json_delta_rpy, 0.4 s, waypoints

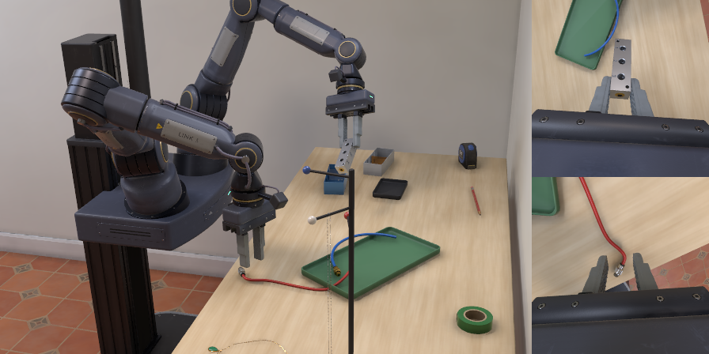R 397 -397 58, 2 -6 -100, -39 -92 5, 33. L 532 -35 190, 10 -53 -84, -93 24 -26, 25. Camera 818 -1571 734, -29 88 -37, 96 29 -4

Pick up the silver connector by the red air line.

{"right": {"position": {"x": -12.2, "y": -4.8, "z": -6.0}, "rotation": {"roll": 3.7, "pitch": 1.4, "yaw": -7.0}, "grip": 0.33}, "left": {"position": {"x": -0.1, "y": 0.1, "z": 0.2}, "rotation": {"roll": -0.1, "pitch": 0.0, "yaw": 0.0}, "grip": 0.00}}
